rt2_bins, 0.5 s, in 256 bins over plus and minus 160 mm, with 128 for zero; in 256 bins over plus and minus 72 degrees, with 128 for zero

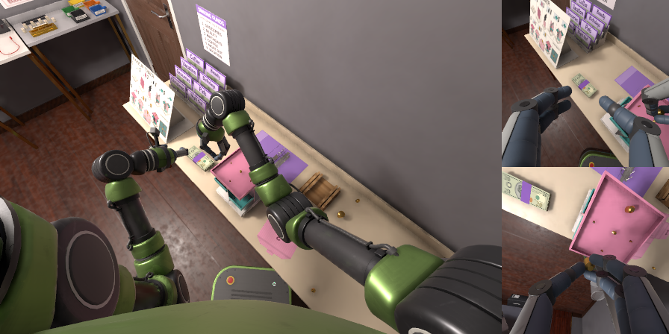R 515 160 320, -15 -5 -99, -16 -98 7, 0, tips 0 -8 145, 12 14 146, -12 4 146. L 499 300 361, 70 7 -71, 9 -100 -1, 40, tips 0 29 146, 12 -28 147, -12 -28 147. Base. Camera 98 5 971, 50 4 -87, 7 -100 0

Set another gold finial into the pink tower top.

0 128 128 128 128 128 128 255 128 128 128 128 128 128 128 128 128 128 128 128 128 128 128 175 128 128 128 128 128 128 128 128 128 99 93 128
